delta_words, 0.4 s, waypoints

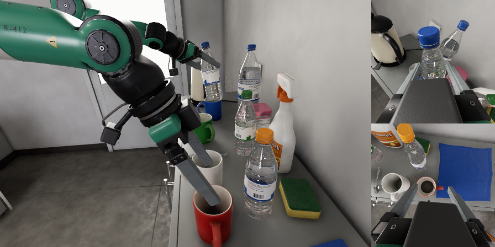R 16 234 252, 43 90 0, 1 0 -100, 80. L 78 162 764, 71 55 44, 66 -31 -69, 63. Base. Camera 414, -4 46 89, 100 10 0

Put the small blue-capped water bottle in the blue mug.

R right 34 up 2 away 49 ccw 12 tipright 2 L right 19 down 20 away 68 tipaway 17 tipleft 8 close 21 B500500500
